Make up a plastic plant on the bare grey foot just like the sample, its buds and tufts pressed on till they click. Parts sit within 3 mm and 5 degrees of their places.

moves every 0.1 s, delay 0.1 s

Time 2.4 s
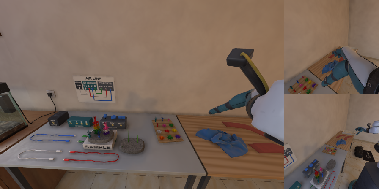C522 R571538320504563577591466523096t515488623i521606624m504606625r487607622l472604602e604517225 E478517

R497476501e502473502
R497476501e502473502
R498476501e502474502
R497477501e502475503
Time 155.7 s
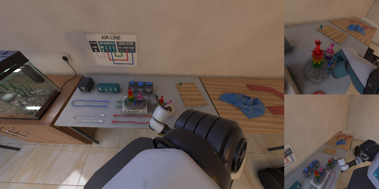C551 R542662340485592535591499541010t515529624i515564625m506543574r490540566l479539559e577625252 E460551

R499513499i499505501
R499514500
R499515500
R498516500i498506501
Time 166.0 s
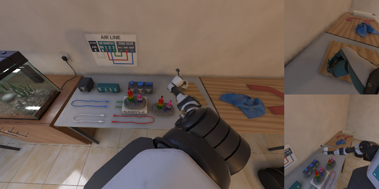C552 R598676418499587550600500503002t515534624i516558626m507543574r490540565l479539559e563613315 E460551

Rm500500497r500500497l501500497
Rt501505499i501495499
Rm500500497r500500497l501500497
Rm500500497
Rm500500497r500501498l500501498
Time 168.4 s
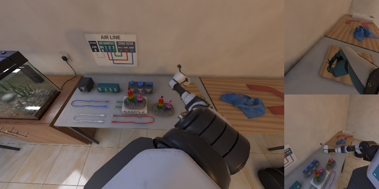C552 R598666417499587550600500503001t516534624i516557625m507544568r490541561l479540554e572609312 E460551

hold
hold
hold
hold
B497506493
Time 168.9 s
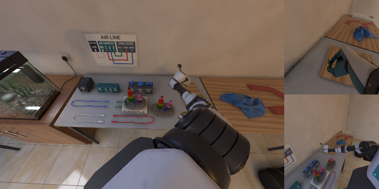C552 R598665418499587550600500503001t516534624i516557625m507544568r490541561l479540554e573609312 E460551

B493517482
B489529470
B485539460
B482547452
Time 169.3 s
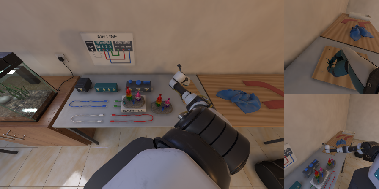C552 R597666416499587549600500503001t516534624i516557625m507544568r490541561l479540554e572609309 E460551

B480552447
B480552446
B482549449
B484543455
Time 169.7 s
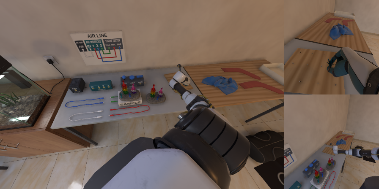C551 R598664418499586550600500503001t516534624i516557625m507544568r490541561l479540554e573609313 E460551

B487534465
B490524475
B495512488
hold
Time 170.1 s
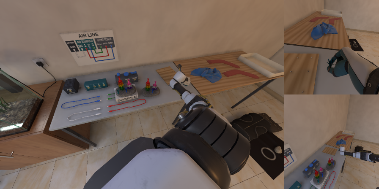C551 R599664419499587550600500503001t516534624i516557625m507544568r490541561l479540554e573609314 E460551

hold
hold
hold
hold
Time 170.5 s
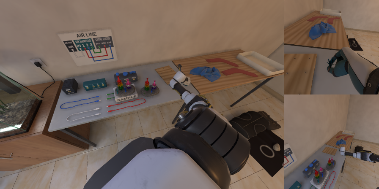C552 R598666417498587550600500503001t516534624i516557625m507544568r490541561l479540554e572609312 E460551

hold
hold
hold
R488495494
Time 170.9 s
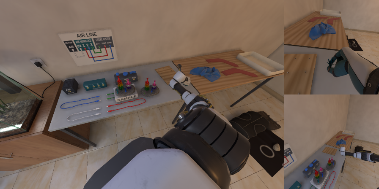C552 R598664418499587550600500503001t516534624i516557625m507544568r490541561l479540554e573609312 E460551

R476491488500501500500
R462487481500502500500
R454487478
R447488476500502500500
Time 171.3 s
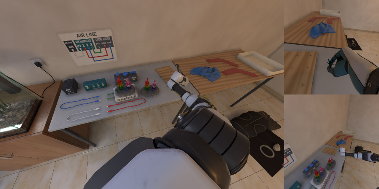C552 R591662414499587550600500502001t516534624i516557625m507544568r490541561l479540554e575609309 E460551

R446490477500502500500
R445491478500502500500
R446491479500502501500
R446490478
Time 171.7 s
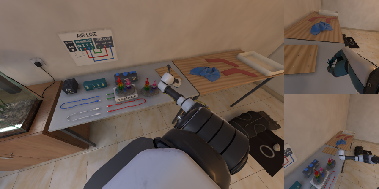C552 R571659405501586550600499499001t516534624i516557625m507544568r490541561l479540554e572615305 E460551

R447488477500502500500
R448487477
R447487477500502500500
R448488477500502500500
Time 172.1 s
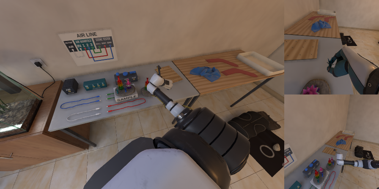C552 R551655397502586550600500497001t516534624i516557625m507544568r490541561l479540554e559625302 E460551

R448490477500502500500
R447494479500502500500
R447500482500502500500
R449513487500502500500
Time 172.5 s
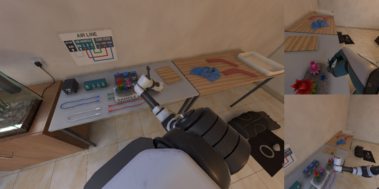C552 R531651388503586550600500494001t516534624i516557625m507544568r490541561l479540554e540631297 E460551

R454524493500502500500
R466530499500502500500
R479528504
R490520505500501501500
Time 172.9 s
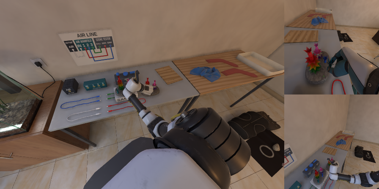C552 R514659386505587550600499491001t516534624i516557625m507544568r490541561l479540554e522633294 E460551

R495512503
hold
R499500499
hold
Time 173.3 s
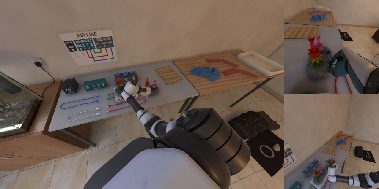C552 R511666387505587550600500490001t516534624i516557625m507544568r490541561l479540554e519632295 E460551

hold
hold
hold
R501499499
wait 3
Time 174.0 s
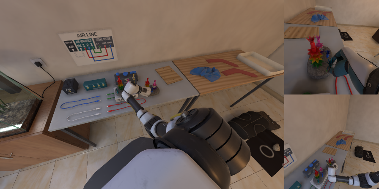C552 R511666387504587550600500491001t516534624i516557625m507544568r490541561l479540554e519632295 E460551

R495498503
R491499506
R490500507
R492502504
R496503502
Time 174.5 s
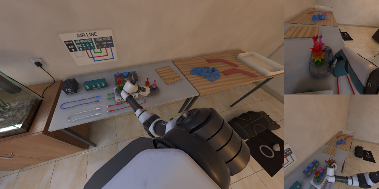C552 R509666389505587550600500490001t516534624i516557625m507544568r490541561l479540554e516630297 E460551

R499505500
R500505499
R500505499
R500505498
